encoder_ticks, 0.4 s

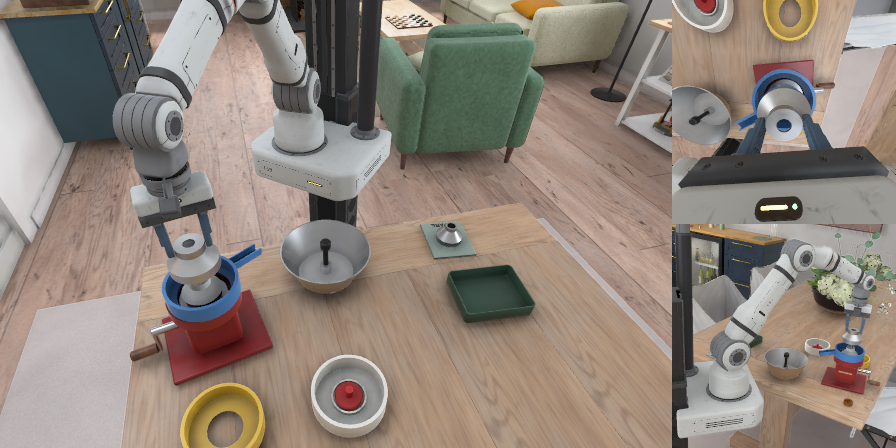R joints -14 32 82 0 66 -39, 640 146 269, 0 0 -100, 80 -59 0, 52. Torso joints 485. Base. Camera 972 600 756, -67 -35 -66, -47 88 0
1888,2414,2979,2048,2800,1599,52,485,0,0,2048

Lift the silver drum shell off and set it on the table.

1829,2396,2989,2048,2811,1658,43,485,0,0,2048
